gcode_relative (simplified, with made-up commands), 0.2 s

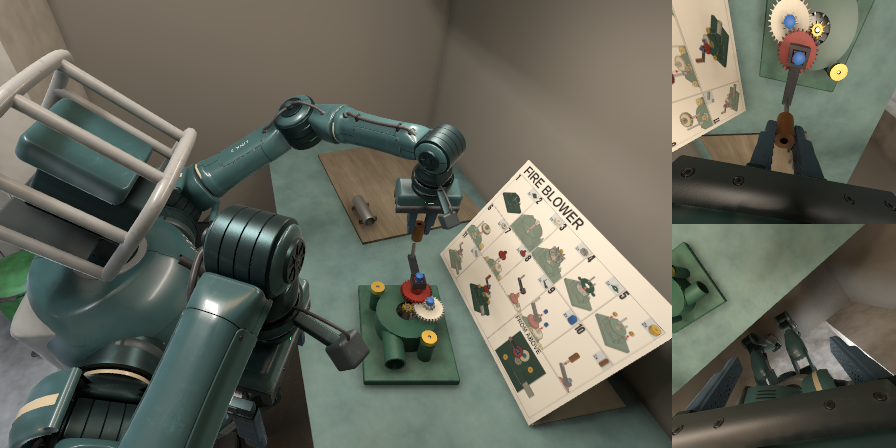R 277 -221 303, -1 0 -100, -35 -94 0, 110. L 539 130 197, 3 21 -98, -99 11 0, 21. Base. Camera 319 -444 733, 7 74 -67, 100 -9 1

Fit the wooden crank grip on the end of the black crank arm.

T2 G91 G1 X0.1 Y0.2 Z-1.8 A0.0 B0.0 C0.0 S0.0
